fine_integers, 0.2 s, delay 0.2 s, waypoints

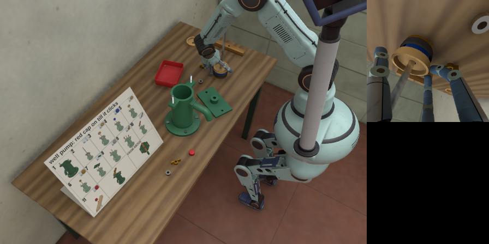R 440 -106 776, 2 -51 -86, 100 2 1, 65, tips 0 -93 142, 10 6 147, -13 8 147. Base. Camera -79 982 1897, 32 -50 -80, -84 -54 0
43975,-10630,77595,19018,19333,-5060,6456,0,-9318,14249,1041,604,14694,-1328,824,14658,0,0,0

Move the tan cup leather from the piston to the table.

44002,-10608,77633,19100,19277,-5020,3744,0,-8173,14675,683,385,14651,-595,347,14680,45,20,-3
